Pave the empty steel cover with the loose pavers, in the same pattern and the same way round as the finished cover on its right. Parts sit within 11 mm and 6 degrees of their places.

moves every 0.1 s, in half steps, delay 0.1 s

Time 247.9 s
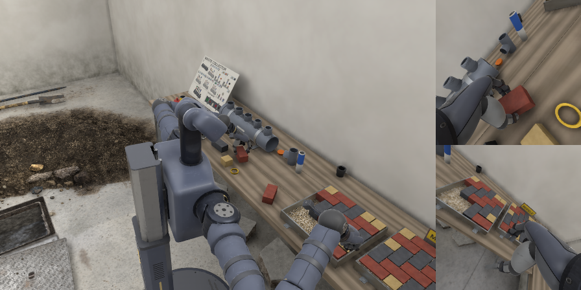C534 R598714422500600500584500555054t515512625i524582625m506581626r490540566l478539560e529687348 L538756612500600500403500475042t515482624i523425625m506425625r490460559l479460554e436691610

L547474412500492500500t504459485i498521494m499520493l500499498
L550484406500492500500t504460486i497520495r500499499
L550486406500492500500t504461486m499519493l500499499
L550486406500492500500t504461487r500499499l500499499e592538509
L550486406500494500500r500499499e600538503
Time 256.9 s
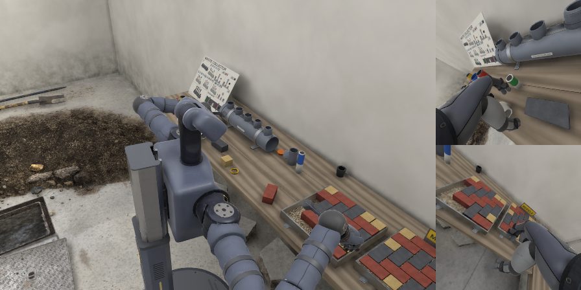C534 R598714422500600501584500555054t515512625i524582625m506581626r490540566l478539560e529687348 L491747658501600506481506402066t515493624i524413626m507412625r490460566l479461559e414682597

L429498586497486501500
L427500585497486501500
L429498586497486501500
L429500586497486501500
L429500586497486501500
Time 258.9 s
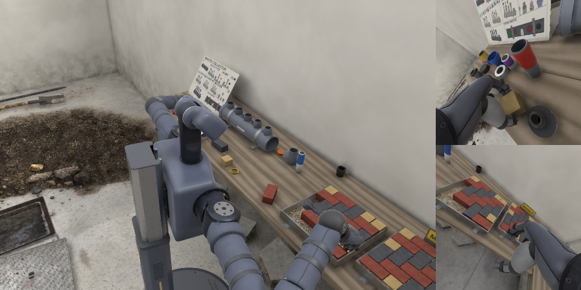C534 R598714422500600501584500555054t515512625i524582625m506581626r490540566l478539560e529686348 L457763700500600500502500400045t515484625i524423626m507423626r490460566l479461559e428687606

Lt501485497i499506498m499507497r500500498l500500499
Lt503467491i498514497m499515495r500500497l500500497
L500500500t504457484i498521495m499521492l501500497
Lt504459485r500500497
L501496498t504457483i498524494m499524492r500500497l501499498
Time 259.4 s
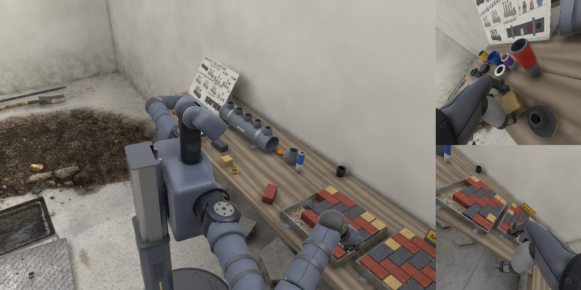C534 R598714422500600501584500555054t515512625i524582625m506581626r490540566l478539560e529686348 L456763700500600500502500400042t515481624i523424625m506424625r490460563l479461557e427687606

L503476499l501500498
L503450499r500500497l500500498
L504426498l500500498
L509408496500502500500
L516398493i499523494r500499498l500499498
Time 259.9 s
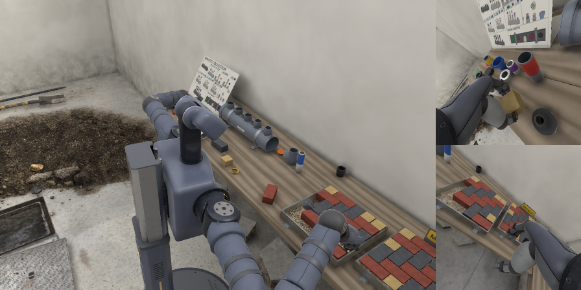C534 R598714422500600500584500555054t515512625i524582625m506581626r490540566l478539560e529686348 L457749699500600500502500400042t515481624i523424625m506424625r490460559l479460553e424684604

L525396489500504500500t503458484m500523492r500499498
L545408482500506500500
L569426473500508500500
L590452464500512500500t504460485i498521495m499522492r500499499l500499499
L598474459500512500500
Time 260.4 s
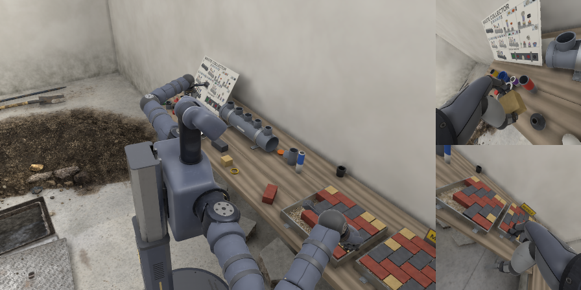C534 R598714422500600500584500555054t515512625i524582625m506581626r490540566l478539560e529686348 L472728693500600500495500400042t514481624i524424625m507424625r490459557l478459552e423683604

L601484457500512500500t504461486r500499499
L602484455500512500500r500499499
L601484454500514500500
L599482453498514499500i498520495r499499499
L600482452498512499500
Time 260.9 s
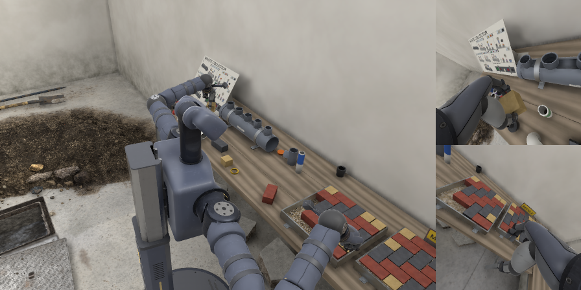C534 R598714422500600500584500555054t515512625i524582625m506581626r490540566l478539560e529686348 L499723681499600500483500401042t514481624i524424625m507424625r490458556l478458551e432686608

L598482451500512500500
L597484448500514500500
L594482446500514500500
L593482443500514500500
L592482440500514500500e559508514
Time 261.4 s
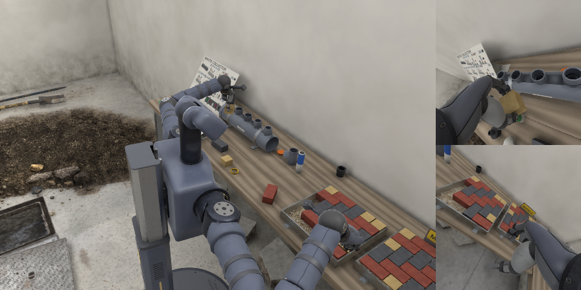C534 R598714422500600500584500555054t515512625i524582625m506581626r490540566l478539560e529686348 L525719667499600500472500404042t514481624i524424625m507424625r490457556l478458551e446691612

L592482438498514499500e558502511
L588482436498514499500
L586486432500514500500
L583490428500514500500
L581494424500514500500
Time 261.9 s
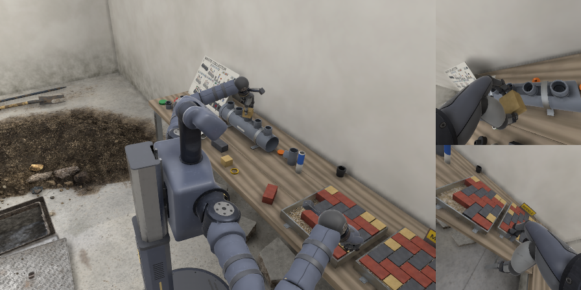C534 R598714422500600500584500555054t515512625i524582625m506581626r490540566l478539560e529686348 L549715649499600500459500409042t514481624i524424625m507424625r490457556l478458551e463693614

L578498421500514500500
L575498419500514500500
L572498417498514499500
L569502413498514499500
L566506411501514498500e558502487
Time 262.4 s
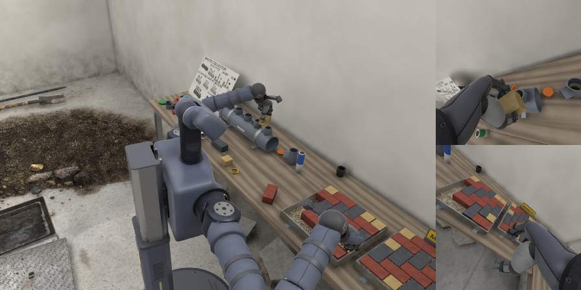C534 R598714422500600500584500555054t515512625i524582625m506581626r490540566l478539560e529686348 L569715627500600499448499415042t514481624i524424625m507424625r490457556l478458551e481695612

L560510408500514500500e555502485
L557510406500514500500e557506482
L553512404500514500500e559510479
L549514404500514500500e554508478
L547512403500514500500e556504475
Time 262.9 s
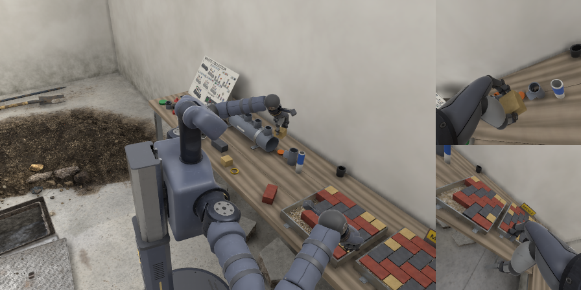C534 R598714422500600500584500555054t515512625i524582625m506581626r490540566l478539560e529686348 L585719602499600500437500422042t514481624i524424625m507424625r490457556l478458551e496696607

L545510399498512499500
L542514400498512499500
L538522399500514500500
L535528400500512500500
L534532402500512500500e550510462
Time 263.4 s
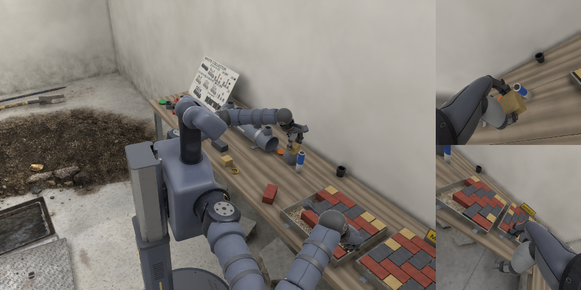C534 R598714422500600500584500555054t515512625i524582625m506581626r490540566l478539560e529686348 L596724574500600500428500430042t514481624i524424625m507424625r490457556l478458551e512700598

L532534401500512500500
L530534400500512500500
L529536399498512499500
L528534400498512499500
L526534399500512500500
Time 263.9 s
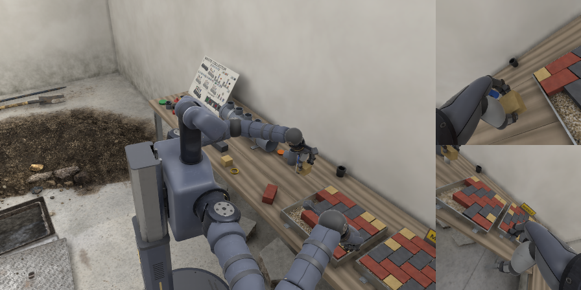C534 R598714422500600500584500555054t515512625i524582625m506581626r490540566l478539560e529686348 L604734547499600500421499439042t514481624i524424625m507424625r490457556l478458551e525704585

L525536401500512500500e540514442
L522540414500510500500e533514447
L518544429501508498500e523518456
L511544453499506497500e514520469
L506538473498504499500
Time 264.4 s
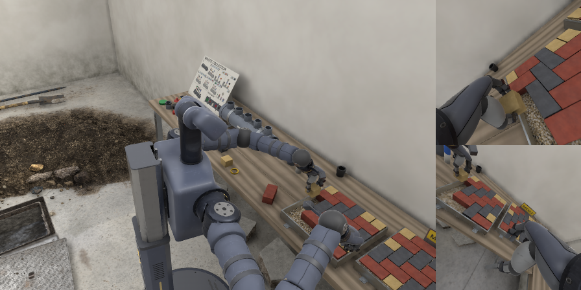C534 R598714422500600501584500555054t515512625i524582625m506581626r490540566l478539560e529686348 L610746526500600500416500446042t514481624i524424625m507424625r490457556l478458551e533709571

L502522489
hold
Lt505462486m499521492
hold
hold
